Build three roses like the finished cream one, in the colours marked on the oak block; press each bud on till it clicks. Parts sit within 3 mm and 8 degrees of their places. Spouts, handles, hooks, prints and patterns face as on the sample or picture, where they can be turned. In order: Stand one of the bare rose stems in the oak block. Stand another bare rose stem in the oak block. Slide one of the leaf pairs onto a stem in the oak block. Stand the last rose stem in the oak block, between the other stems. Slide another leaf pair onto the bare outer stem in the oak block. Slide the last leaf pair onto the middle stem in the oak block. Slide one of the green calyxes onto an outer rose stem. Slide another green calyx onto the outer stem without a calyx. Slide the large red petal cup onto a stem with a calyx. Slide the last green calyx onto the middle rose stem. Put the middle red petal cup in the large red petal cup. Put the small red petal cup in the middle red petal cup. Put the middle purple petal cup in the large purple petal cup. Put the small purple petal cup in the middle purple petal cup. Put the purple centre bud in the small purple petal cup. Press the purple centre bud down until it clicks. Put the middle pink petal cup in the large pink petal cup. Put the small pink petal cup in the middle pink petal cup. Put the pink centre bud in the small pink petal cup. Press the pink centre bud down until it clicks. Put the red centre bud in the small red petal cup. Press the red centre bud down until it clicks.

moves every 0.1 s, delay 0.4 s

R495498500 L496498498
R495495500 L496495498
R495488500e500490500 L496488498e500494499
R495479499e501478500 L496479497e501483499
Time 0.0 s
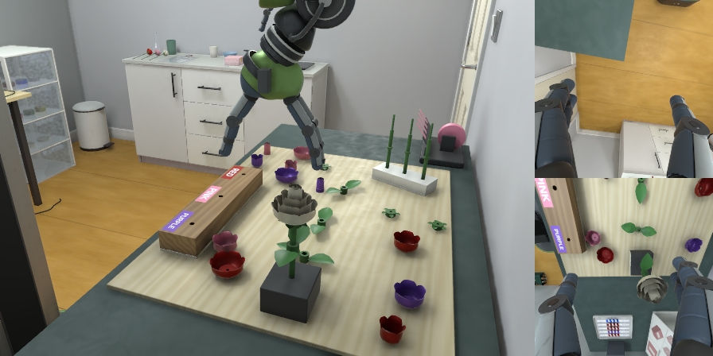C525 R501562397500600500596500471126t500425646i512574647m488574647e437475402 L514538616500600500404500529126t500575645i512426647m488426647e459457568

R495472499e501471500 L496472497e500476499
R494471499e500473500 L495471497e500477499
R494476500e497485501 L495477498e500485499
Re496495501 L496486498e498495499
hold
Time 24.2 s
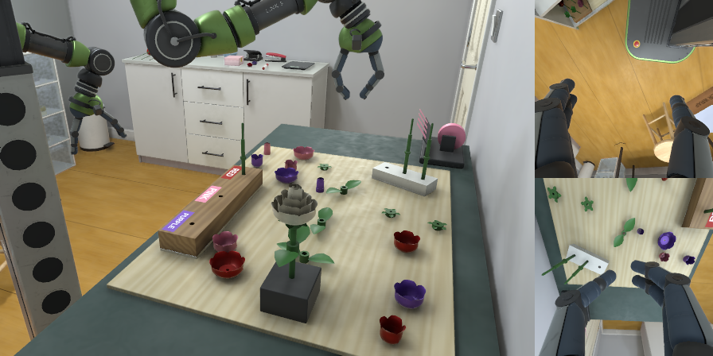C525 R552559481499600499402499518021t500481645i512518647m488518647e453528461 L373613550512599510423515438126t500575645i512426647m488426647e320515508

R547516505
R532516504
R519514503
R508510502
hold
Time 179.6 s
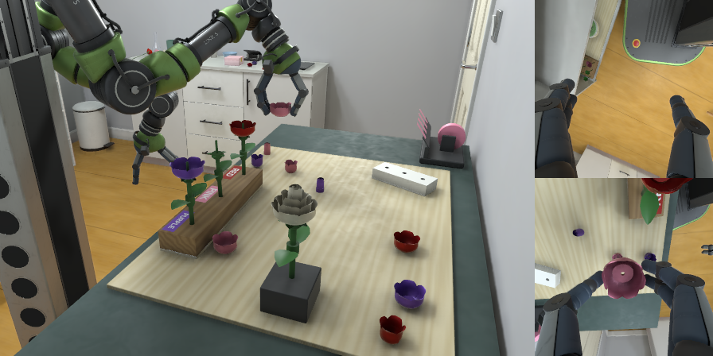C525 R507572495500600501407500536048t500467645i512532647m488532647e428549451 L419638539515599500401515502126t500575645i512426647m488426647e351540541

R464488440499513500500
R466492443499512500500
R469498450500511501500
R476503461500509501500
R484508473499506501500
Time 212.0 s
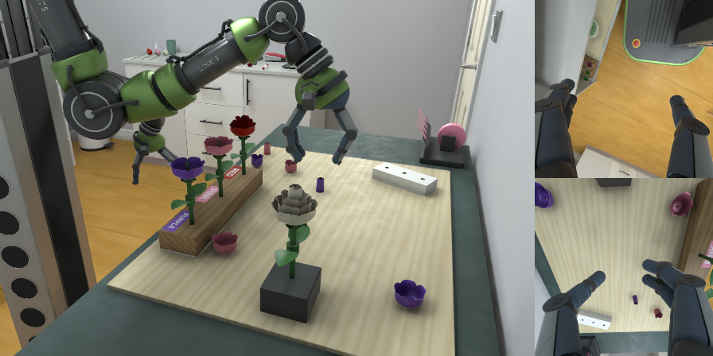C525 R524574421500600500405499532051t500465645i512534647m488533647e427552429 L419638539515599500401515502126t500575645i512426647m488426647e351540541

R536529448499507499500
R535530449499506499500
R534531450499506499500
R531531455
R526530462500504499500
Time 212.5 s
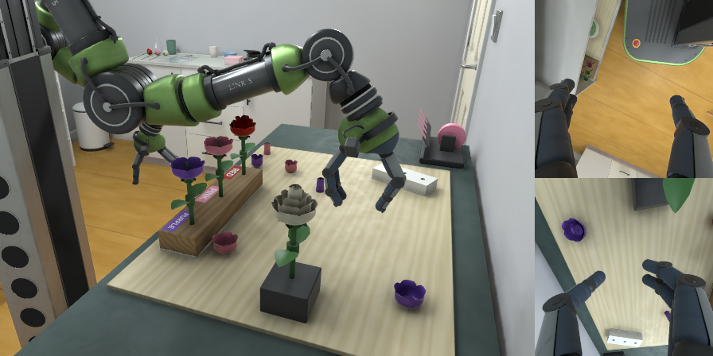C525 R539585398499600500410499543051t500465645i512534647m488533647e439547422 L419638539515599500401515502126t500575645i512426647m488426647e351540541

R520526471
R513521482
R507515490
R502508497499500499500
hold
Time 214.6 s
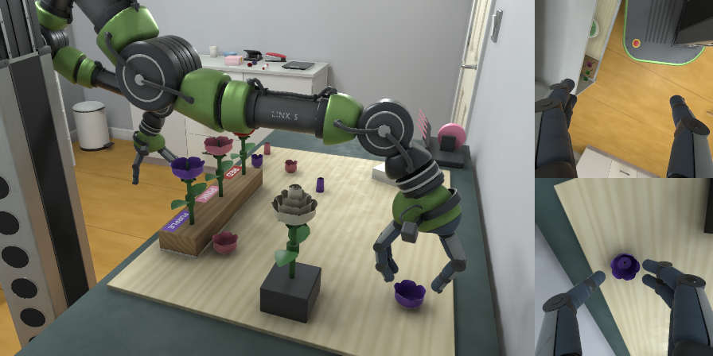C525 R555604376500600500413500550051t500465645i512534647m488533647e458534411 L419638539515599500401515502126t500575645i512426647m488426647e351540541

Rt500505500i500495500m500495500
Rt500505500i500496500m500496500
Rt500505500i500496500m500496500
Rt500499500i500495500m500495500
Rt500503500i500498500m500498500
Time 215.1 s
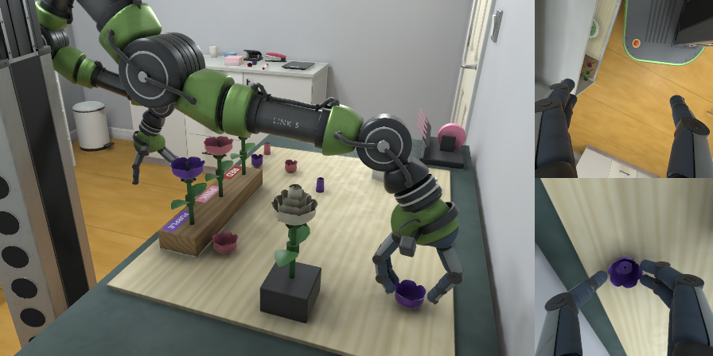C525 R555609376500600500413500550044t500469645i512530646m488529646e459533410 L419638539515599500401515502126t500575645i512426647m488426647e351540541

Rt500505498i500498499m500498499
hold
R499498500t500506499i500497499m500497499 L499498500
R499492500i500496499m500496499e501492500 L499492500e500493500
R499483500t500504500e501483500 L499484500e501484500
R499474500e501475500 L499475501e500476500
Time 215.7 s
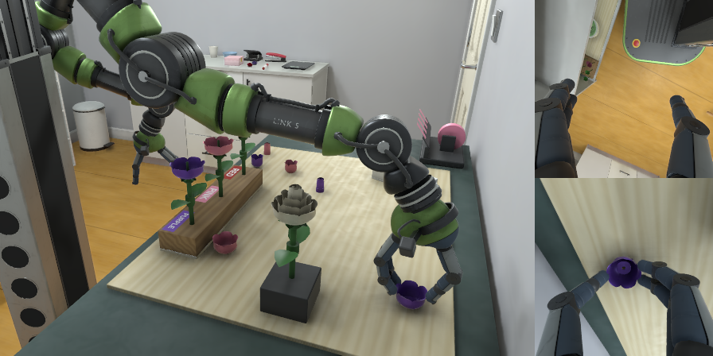C525 R555609376500600500413500550039t500471646i512527647m488527647e459533410 L419638539515599500401515502126t500575645i512426647m488426647e351540541

R499467501e499473500 L499468501e499472500
R499466501e499473500 L499467501e499471500
R499467501e500473500 L499468500e499472500
R499471501e501472500 L500472500e501473500
R499472500e501472500 L500473500e501473500
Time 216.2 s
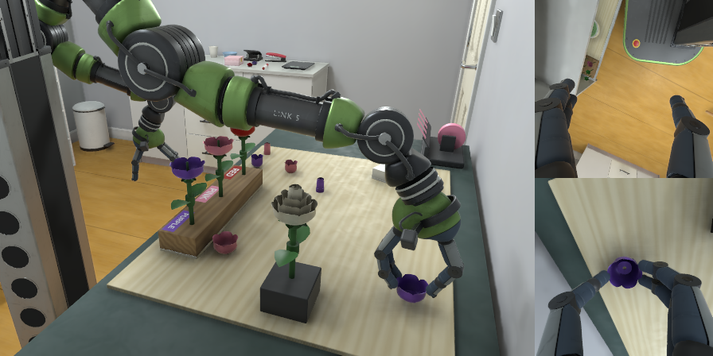C525 R555605376500600500413500550038t500472646i512528646m488527646e459529410 L419633539515599500401515502126t500575645i512426647m488426647e351536541

R499472500e501472500 L500473500e501473500
R499473500e501472500 L499474500e501473500
R498477500e502471499 L499478501e502474500
R498485501e502476499 L499486501e503481500
hold
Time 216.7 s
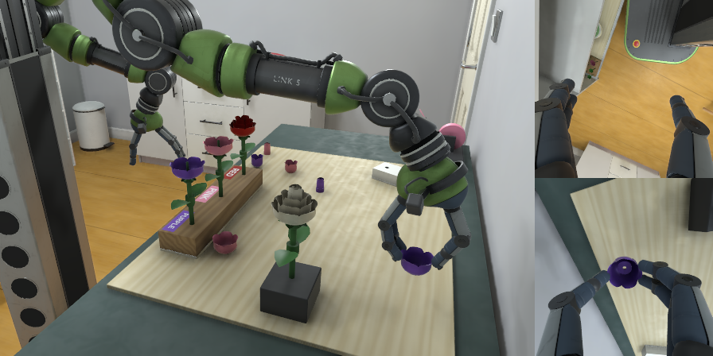C525 R555593376500600500413500550038t500472646i512528646m488527646e459518410 L419621539515599500401515502126t500575645i512426647m488426647e351524541

hold
hold
hold
R497493501
R493488503
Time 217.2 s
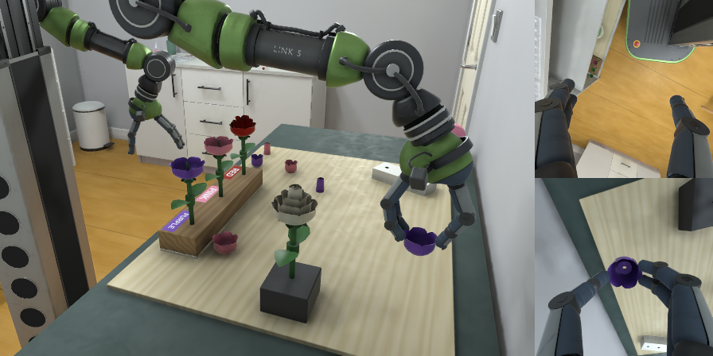C525 R555585376500600500413500550038t500472646i512528646m488527646e459508410 L419613539515599500401515502126t500575645i512426647m488426647e351515541

R483481508
R473477513
R460473520
R450472524
R443472528
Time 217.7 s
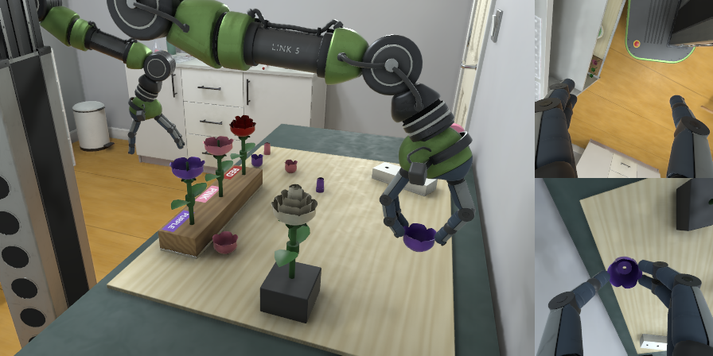C525 R554583376500600500413500550038t500472646i512528646m488527646e458509411 L419613539515599500401515502126t500575645i512426647m488426647e351515541

R439474529500501500500
R438476530500507501500
R437477531501513501500
R437479531501519501500
R436480531501522501500
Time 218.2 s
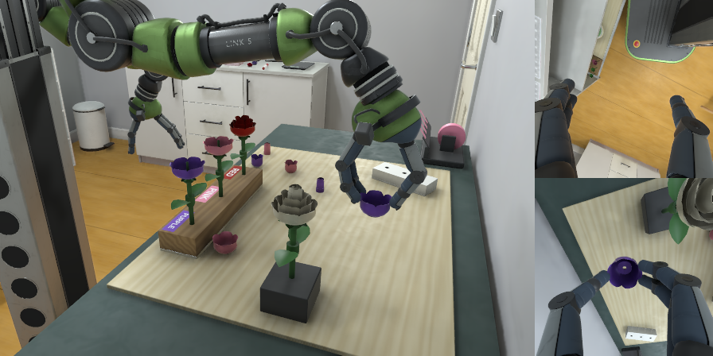C525 R537572385501600500413501550038t500472646i512528646m488527646e441521417 L419613539515599500401515502126t500575645i512426647m488426647e351515541

R436482531500524501500
R436483531500525501500
R436485531500525501500
R436486531500525500500
R436489530500525500500
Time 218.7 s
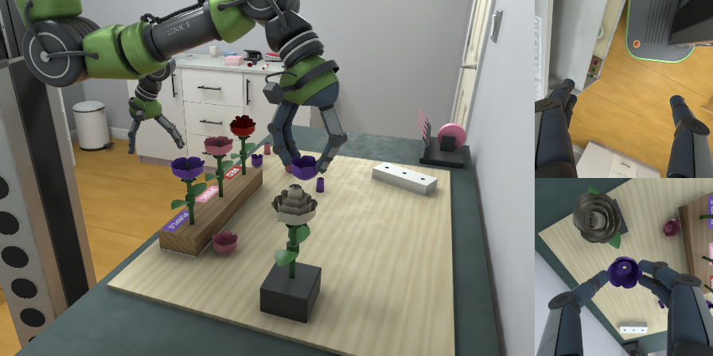C525 R511563398501600500425500567038t500472646i512528646m488527646e418529425 L419613539515599500401515502126t500575645i512426647m488426647e351515541

R438492530500524501500
R444496527500522501500
R452501523500519501500
R465506516500514501500
R478509510500510501500
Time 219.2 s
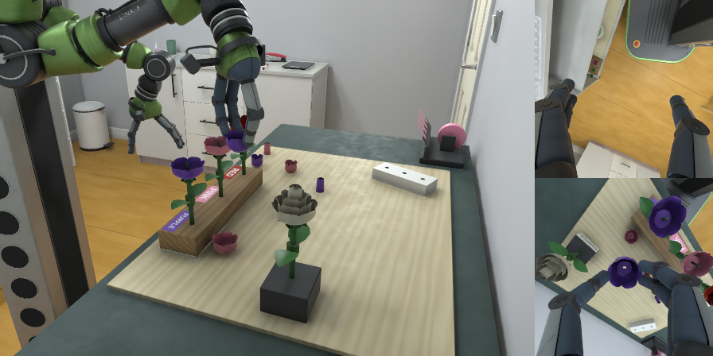C525 R485558411501600500452501588038t500472646i512528646m488527646e397530429 L419613539515599500401515502126t500575645i512426647m488426647e351515541

R489508505
hold
hold
hold
hold
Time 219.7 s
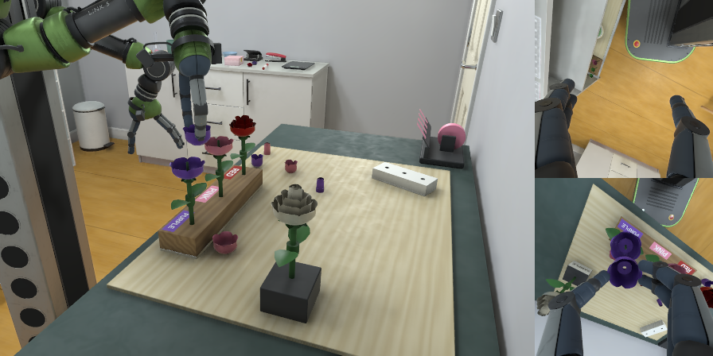C525 R469559418501600499473501596038t500472646i512528646m488527646e383529427 L418613539515599500401515502126t500575645i512426647m488426647e351515541

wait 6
R500500500
hold
hold
R498504500
R495507499
R490511498
R487513497
R488513497
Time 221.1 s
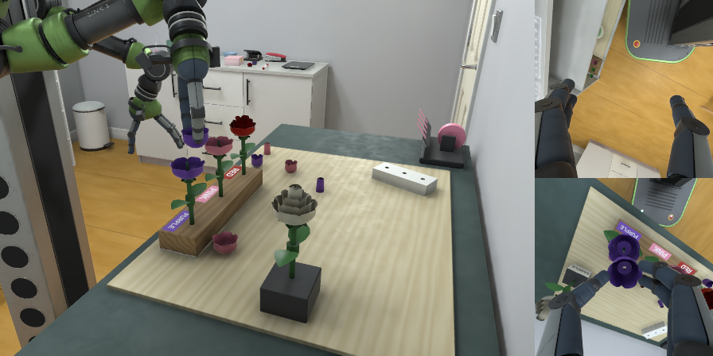C525 R469560419500600499474501597038t500472646i512528646m488527646e382529427 L419613539515599500401515502126t500575645i512426647m488426647e351515541

R492512498
R497511499
R500510500
R500511500
R500512500
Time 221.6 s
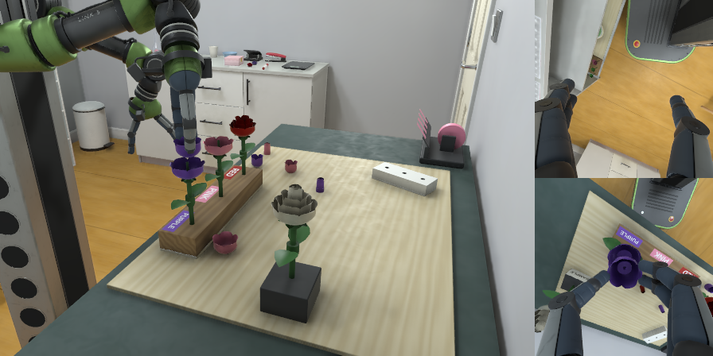C525 R465564418500600499474501597038t500472646i512528646m488527646e378527426 L419613539515599500401515502126t500575645i512426647m488426647e351515541

R499513500
R499513500
hold
hold
hold
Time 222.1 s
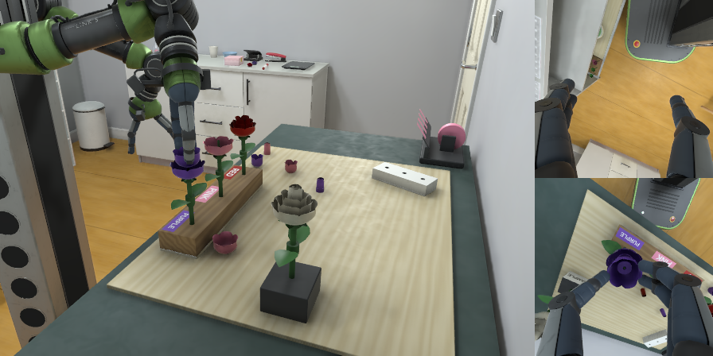C525 R465569418500600499474501597038t500472646i512528646m488527646e376527426 L419613539515599500401515502126t500575645i512426647m488426647e351515541

hold
Rt500504499i500497500m500497500
R500500500t500501500i500499500m500499500
Rt500499500i500501500m500501500
Rt500498500i500502500m500502500
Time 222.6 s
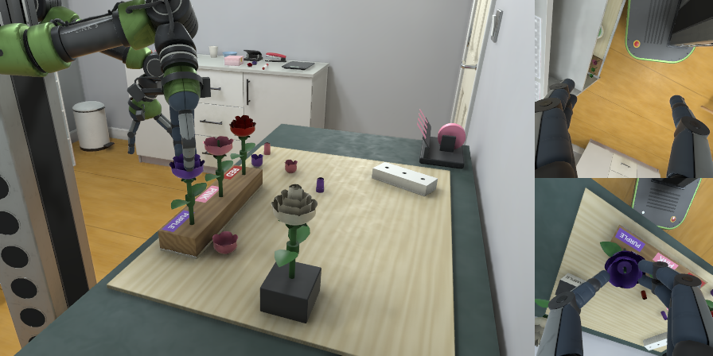C525 R464572418500600499474501597038t500472646i512528646m488527646e375527426 L419613539515599500401515502126t500575645i512426647m488426647e351515541

Rt500497500i500503500m500503500
Rt500497500i500503500m500503500
Rt500497500i500501500
Ri500501500
R500499500
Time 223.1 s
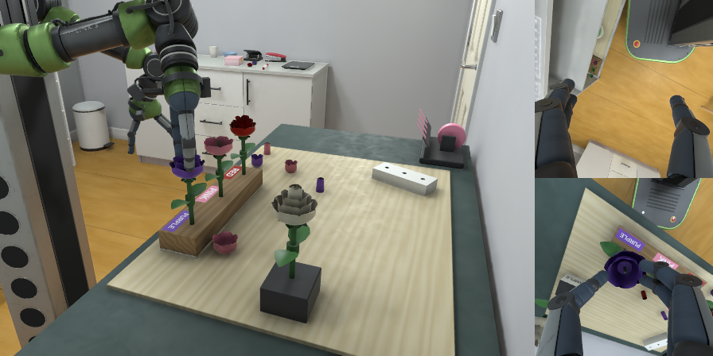C525 R464572418500600499474501597042t500470646i512529647m488529647e375527426 L419613539515599500401515502126t500575645i512426647m488426647e351515541

R500494500501500500500
R500486502t500504500i500496500m500496500
R502476508t500503500i500498500m500498500
R505468517500497500500t500505499i500496500m500497500
R510467534500493500500t500501500i500499500m500499500
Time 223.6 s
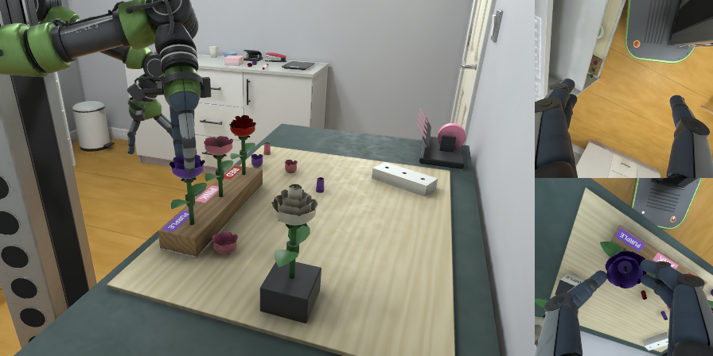C525 R465572418500600499474501597047t500467646i512531647m488531647e375527426 L419613539515599500401515502126t500575645i512426647m488426647e351515541

R515469549500488500500t500504499i500497499m500497499
R519477561500485500500t500499500i500499500m500499500
R520484568500483500500t500503500i500497500m500498500
R521491571501484500500t500503500i500497500m500497500
R521496572501486500500t500504500
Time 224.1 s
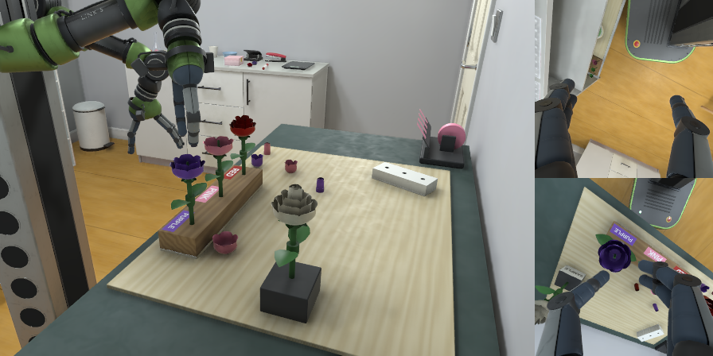C525 R467561424500600500470500595040t500471645i512528646m488528646e379528425 L418613539515599500401515502126t500575645i512426647m488426647e351515541

R521501572501488501500t500498500i500501500m500501500
R520505572501490501500
R520509571501492500500
R520512571501494500500
R520516570501495500500
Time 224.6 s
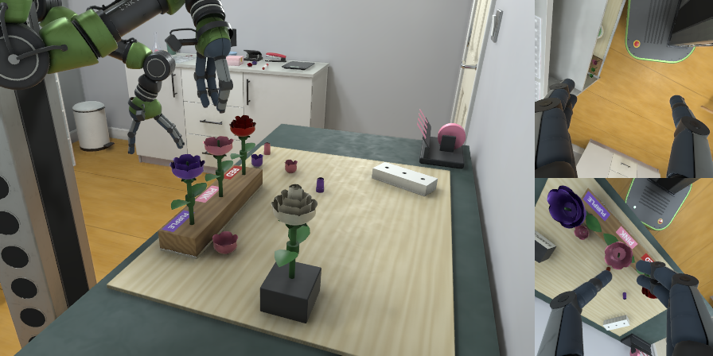C525 R475556452500600500450501587033t500475645i512525646m488525646e395530425 L419613539515599500401515502126t500575645i512426647m488426647e351515541

R520520568
R520525566
R519531564
R517538559501501500500
R515545554501503499500
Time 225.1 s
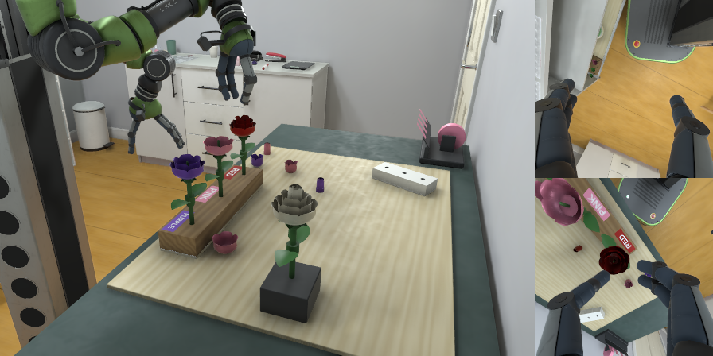C525 R484561481500600499442500581038t500472645i512526646m488527646e412529438 L419613539515599500401515502126t500575645i512426647m488426647e351515541

R512554543501505499500
R509561531501507499500
R505562517501508500500
R501557507501508500500
R500546501501507500500
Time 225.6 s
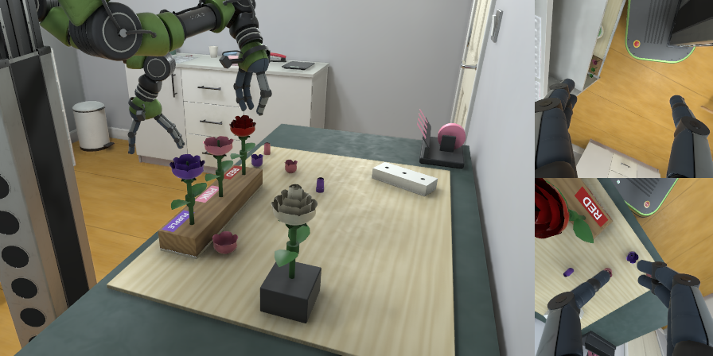C525 R492575506500600499442500582038t500472645i512526646m488527646e424524455 L419613539515599500401515502126t500575645i512426647m488426647e351515541

R499535499501505499500
R499521498
hold
hold
hold
